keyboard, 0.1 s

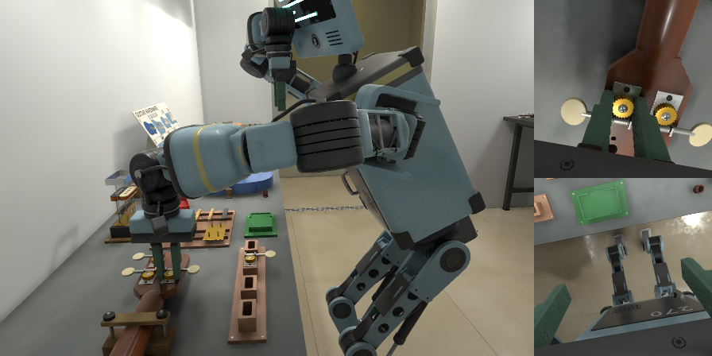R 32 91 1012, 0 100 0, -4 0 100, 110. L -204 367 626, -1 100 0, -100 -1 0, 19. Base. Camera 430, -1 28 96, 100 4 0

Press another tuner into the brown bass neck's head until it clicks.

L> x19
